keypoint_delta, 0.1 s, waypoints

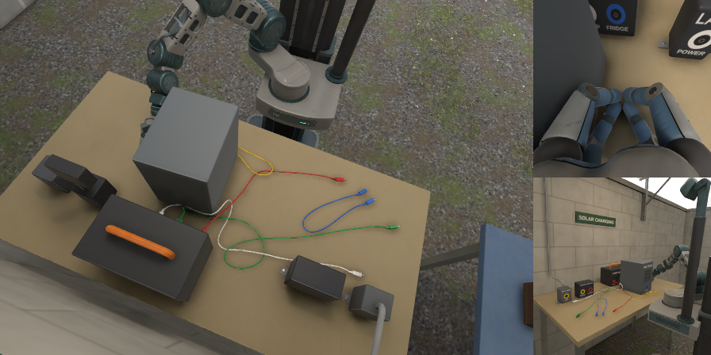R -281 887 448, -12 69 -71, -57 54 62, 10, tips 0 -13 157, 16 0 158, 0 15 157, -15 0 157. Base. Camera 922, 8 90 42, 100 -9 0

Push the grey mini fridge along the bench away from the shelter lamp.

R538499482504497493486508509t500487503m500500500r499500501 B500500499
